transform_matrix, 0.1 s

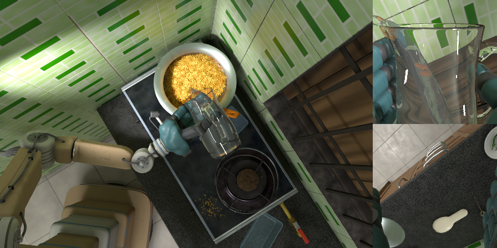R 662 -241 270, 0 0 -100, 0 100 0, 156, tips 0 -96 181, 43 93 184, 14 93 184, -14 93 184, -43 93 184. L 489 630 268, 74 67 8, 19 -31 93, 93, tips 0 62 180, 43 -57 183, 14 -57 183, -14 -57 183, -43 -57 183. Camera 445 479 1369, -2 10 -100, 99 12 -1
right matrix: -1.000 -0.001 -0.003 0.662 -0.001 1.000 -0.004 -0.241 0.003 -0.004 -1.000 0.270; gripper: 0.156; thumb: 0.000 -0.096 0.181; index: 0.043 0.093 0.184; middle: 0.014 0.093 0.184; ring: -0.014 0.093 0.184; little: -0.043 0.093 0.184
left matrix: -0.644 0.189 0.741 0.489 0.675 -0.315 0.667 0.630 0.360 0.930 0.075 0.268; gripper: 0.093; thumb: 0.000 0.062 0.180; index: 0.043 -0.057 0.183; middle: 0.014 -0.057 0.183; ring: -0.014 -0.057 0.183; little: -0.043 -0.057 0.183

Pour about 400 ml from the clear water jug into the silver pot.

left matrix: -0.651 0.170 0.739 0.490 0.686 -0.284 0.670 0.630 0.324 0.944 0.068 0.270; gripper: 0.079; thumb: 0.000 0.039 0.179; index: 0.043 -0.042 0.182; middle: 0.014 -0.044 0.183; ring: -0.014 -0.042 0.182; little: -0.043 -0.043 0.182
